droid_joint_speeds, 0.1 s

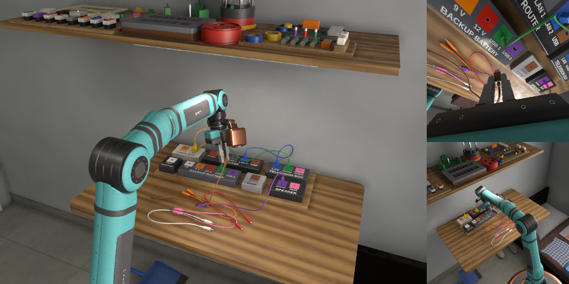R joints -11 12 87 -16 91 120, 742 75 141, -10 -29 -95, 95 -31 -1, 15. Base. Camera -248 -594 864, 71 52 -48, 59 -81 1

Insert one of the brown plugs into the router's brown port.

[0.03, -0.11, 0.01, 0.01, -0.33, -1.56, 0.95, 0.000, 0.000, 0.00]
